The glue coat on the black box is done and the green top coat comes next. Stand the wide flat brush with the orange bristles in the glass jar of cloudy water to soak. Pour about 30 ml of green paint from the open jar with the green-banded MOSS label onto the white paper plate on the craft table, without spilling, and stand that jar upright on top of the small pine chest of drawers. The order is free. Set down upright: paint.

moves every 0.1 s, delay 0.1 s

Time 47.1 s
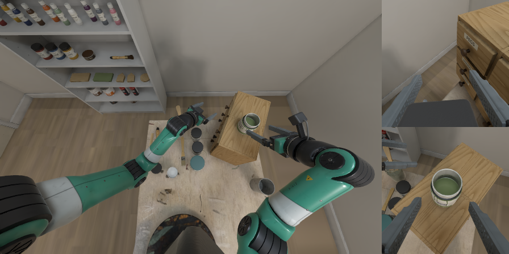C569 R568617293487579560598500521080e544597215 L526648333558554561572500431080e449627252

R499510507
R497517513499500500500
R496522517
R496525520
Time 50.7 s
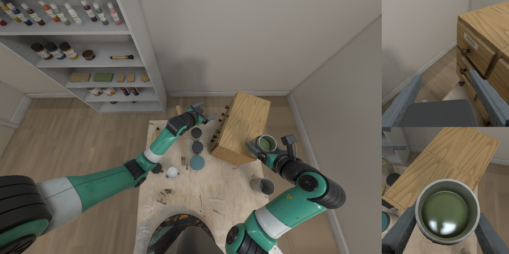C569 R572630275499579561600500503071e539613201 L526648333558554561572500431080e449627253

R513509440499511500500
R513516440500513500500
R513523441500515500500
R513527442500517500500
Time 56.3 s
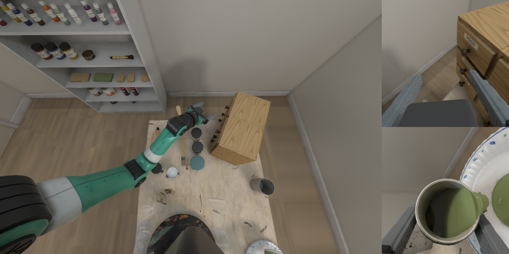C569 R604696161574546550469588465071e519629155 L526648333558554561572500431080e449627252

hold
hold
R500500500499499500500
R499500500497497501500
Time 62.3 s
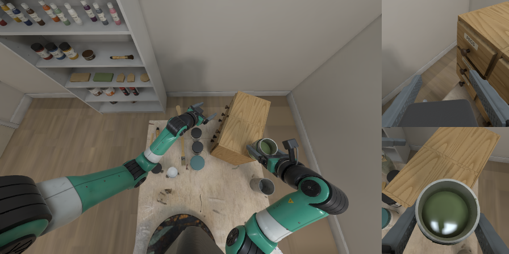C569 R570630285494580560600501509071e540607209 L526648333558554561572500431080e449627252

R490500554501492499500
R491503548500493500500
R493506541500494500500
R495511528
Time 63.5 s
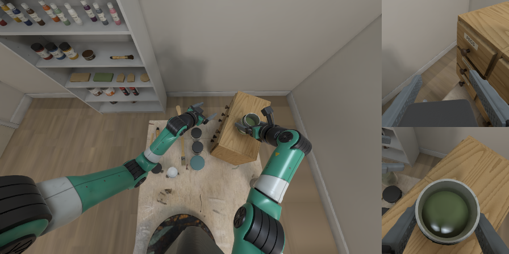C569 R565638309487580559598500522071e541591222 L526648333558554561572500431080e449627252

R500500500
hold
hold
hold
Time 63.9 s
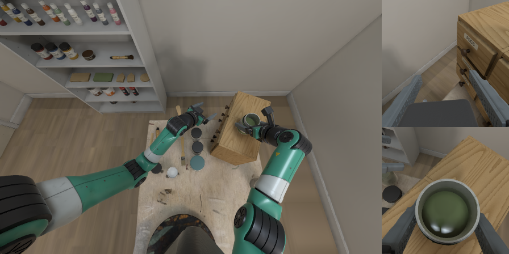C569 R565638309487580559598500522071e541591222 L526648333558554561572500431080e449627252

hold
hold
hold
hold
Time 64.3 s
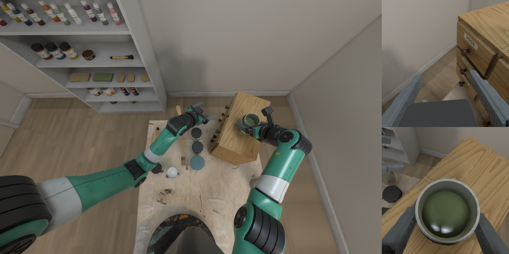C569 R565638309487580559598500522071e541591222 L526648333558554561572500431080e449627252

R500499500500500500510
R500500500
hold
hold
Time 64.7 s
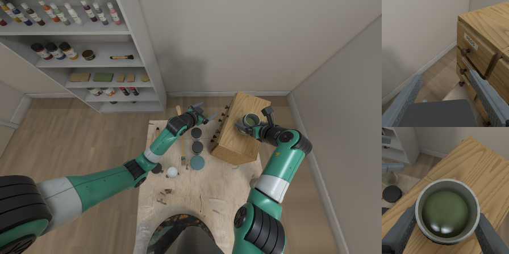C569 R565638309487580559598500522080e541591222 L526648333558554561572500431080e449627252

hold
R500498498
R500495496
R501491491
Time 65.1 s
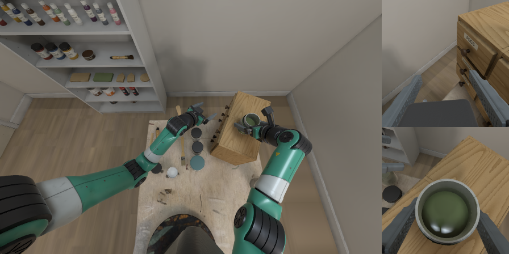C569 R565638309487580559598500522080e541592222 L526648333558554561572500431080e449627252

R502485487
R504479484
R504475481500501500500
R505472479
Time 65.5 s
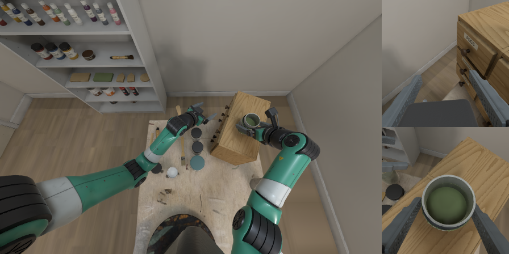C569 R566632304487580559598500522080e541595219 L526648333558554561572500431080e449627252

R504471477
R504471478
R504473480
R503479484
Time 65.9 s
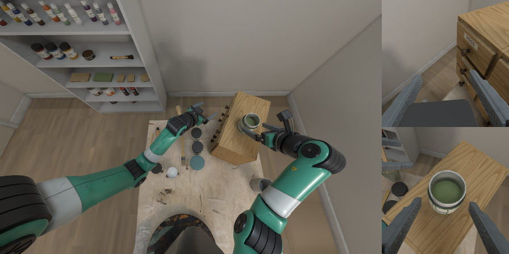C569 R567621296488580559598500521080e543597216 L526648333558554561572500431080e449627252

R502485489
R502491493
hold
hold
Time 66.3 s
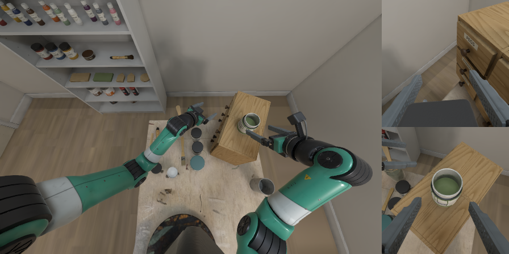C569 R568617293488580559598500521080e544597215 L526648333558554561572500431080e449627252

hold
hold
hold
hold
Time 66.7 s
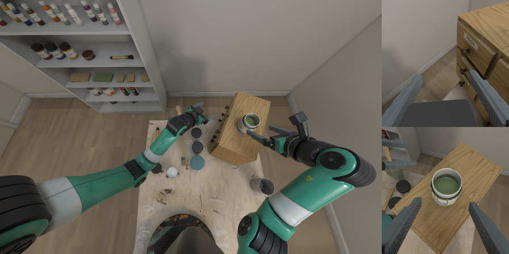C569 R568617293487580559598500521080e544597215 L526648333558554561572500431080e449627252

hold
hold
hold
hold
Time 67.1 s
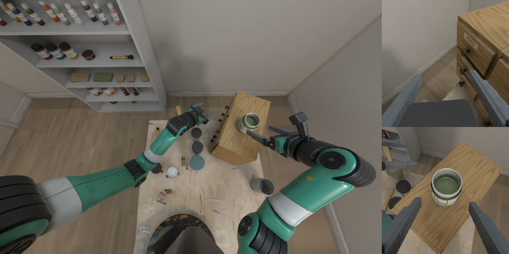C569 R568617293487580559598500521080e544597215 L526648333558554561572500431080e449627252

hold
hold
hold
hold
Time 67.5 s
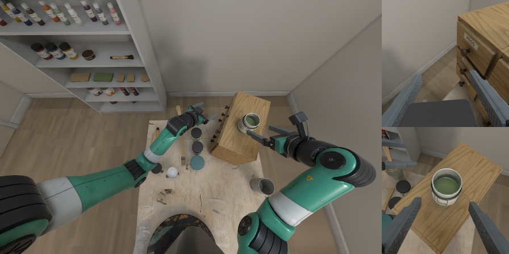C569 R568617293487580559598500521080e544597215 L526648333558554561572500431080e449627252

hold
hold
hold
hold
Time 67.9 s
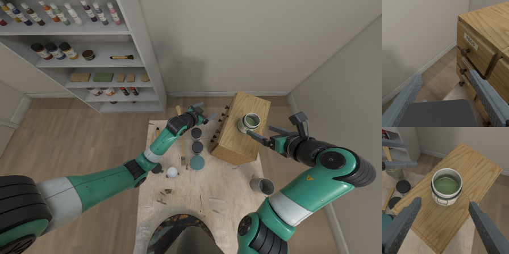C569 R568617293487580559598500521080e544597215 L526648333558554561572500431080e449627252

done
